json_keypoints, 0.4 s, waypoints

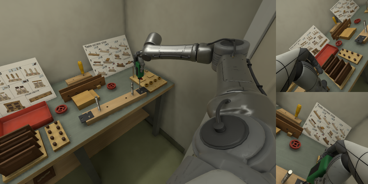R 697 -563 1025, 1 0 -100, 98 -19 1, 36, tips 14 23 134, 26 75 136, 7 76 135, -12 74 132. L 575 238 1117, 0 0 -100, -94 34 0, 8, tips 17 -33 123, 18 -68 123, 6 -47 80, -11 -43 71. Base. Head -41 40. Camera 120 -57 1477, 58 -50 -65, -65 -76 0
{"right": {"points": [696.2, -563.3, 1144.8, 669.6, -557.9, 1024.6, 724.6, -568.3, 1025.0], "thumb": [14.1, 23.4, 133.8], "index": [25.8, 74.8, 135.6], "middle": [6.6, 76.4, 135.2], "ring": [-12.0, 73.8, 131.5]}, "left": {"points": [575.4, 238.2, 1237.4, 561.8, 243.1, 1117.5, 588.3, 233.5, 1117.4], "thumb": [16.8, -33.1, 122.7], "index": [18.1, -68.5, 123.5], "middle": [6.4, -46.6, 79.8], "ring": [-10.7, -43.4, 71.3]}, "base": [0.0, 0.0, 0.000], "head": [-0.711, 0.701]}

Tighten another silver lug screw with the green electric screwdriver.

{"right": {"points": [695.0, -560.3, 1160.1, 675.5, -556.3, 1040.0, 716.1, -563.6, 1040.2], "thumb": [16.1, 58.4, 122.8], "index": [22.8, 54.2, 128.8], "middle": [6.0, 65.9, 131.9], "ring": [-11.6, 69.2, 130.4]}, "left": {"points": [575.1, 238.6, 1237.4, 561.3, 243.6, 1117.4, 588.0, 233.8, 1117.3], "thumb": [16.6, -33.1, 122.7], "index": [17.8, -68.1, 123.3], "middle": [6.2, -46.7, 80.1], "ring": [-10.7, -43.4, 71.4]}, "base": [-0.2, -0.1, -0.001], "head": [-0.708, 0.701]}
